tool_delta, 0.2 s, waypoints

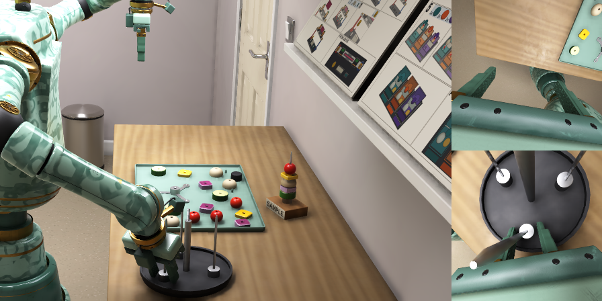R -87 746 1313, 21 89 41, 89 0 -45, 37. L -227 468 2125, 0 100 0, 12 0 -99, 110. Base. Camera 771, 2 34 94, 100 -5 0

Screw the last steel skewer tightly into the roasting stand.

R500500500489500521463 L500500500 B500500499
